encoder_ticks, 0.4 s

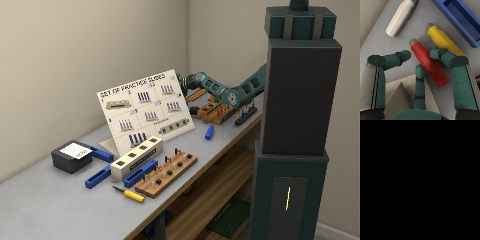R joints -41 38 57 50 -39 118, 532 496 51, 25 46 -85, -17 -84 -51, 32, tips 0 -28 152, 27 15 155, -12 7 148. Torso joints 691. Base. Camera -1316 272 922, 88 8 -46, 8 -100 -2
1585,2486,2698,2621,1605,3387,32,0,-28,152,27,15,155,-12,7,148,691,0,0,2048

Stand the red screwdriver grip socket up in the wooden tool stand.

1596,2493,2722,2603,1576,3413,17,0,-29,152,21,12,154,-7,4,145,691,0,0,2048
